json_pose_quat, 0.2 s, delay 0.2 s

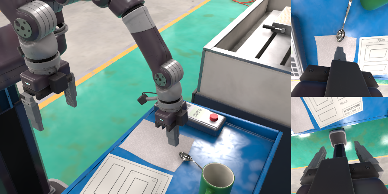R 403 -96 1199, 0 0 -100, 0 -100 0, 94. L 603 144 1018, 16 -2 -99, -8 -100 1, 0. Camera 866 -413 1627, -44 67 -59, 83 55 1
{"right": {"position": [0.403, -0.096, 1.199], "rotation": [0.000, 1.000, 0.000, -0.001], "gripper": 0.094}, "left": {"position": [0.603, 0.144, 1.018], "rotation": [0.006, 0.996, -0.038, 0.081], "gripper": 0.000}}

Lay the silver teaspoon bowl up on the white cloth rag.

{"right": {"position": [0.402, -0.097, 1.199]}, "left": {"position": [0.612, 0.144, 1.020], "rotation": [0.008, 0.995, -0.043, 0.093], "gripper": 0.026}}
